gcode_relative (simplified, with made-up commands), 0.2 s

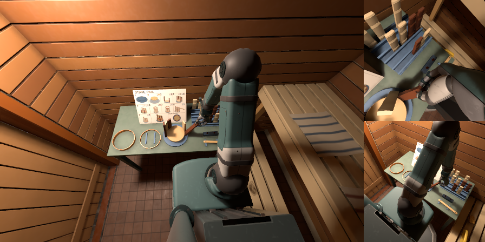R 457 23 985, 4 60 -80, -6 -80 -60, 7, tips 15 36 124, 23 58 125, 7 59 125. Base. Head -4 58. Camera 9 168 1744, 53 -4 -85, -7 -100 0

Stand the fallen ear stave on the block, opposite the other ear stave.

G91 G1 X0.5 Y-0.4 Z-0.3 A0.0 B0.0 C0.0 S10.5
M100 (thumb) 0.0 -5.4 1.1
M100 (index) -0.1 4.1 1.1
M100 (middle) 0.2 4.1 1.3
